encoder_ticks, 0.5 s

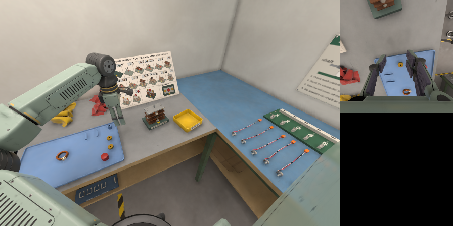R joints -43 103 78 98 75 100 47, 723 -69 914, 0 0 -100, -97 25 0, 51. Torso joints 580. Base. Camera 228 -44 1318, 65 -39 -65, -52 -86 0
1562,3223,2932,3161,2903,3187,2581,51,580,0,0,2048

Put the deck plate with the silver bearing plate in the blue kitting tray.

1732,3272,2927,3058,2873,3217,2988,83,581,0,0,2048
